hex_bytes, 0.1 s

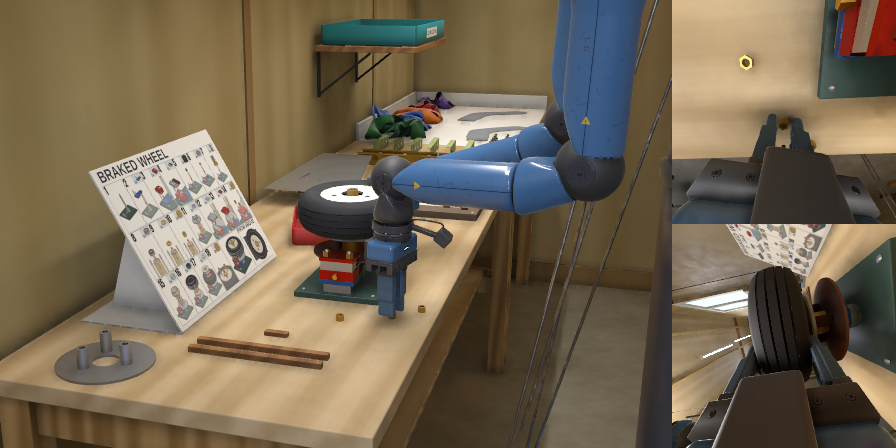R 77 408 1597, -60 3 -80, 2 100 2, 68. L 92 534 1352, 0 100 0, 52 0 86, 23. Camera 556, 0 28 96, 100 1 0

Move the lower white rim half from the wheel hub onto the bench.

80174A7FD80080080062F8077FD747800800800C14
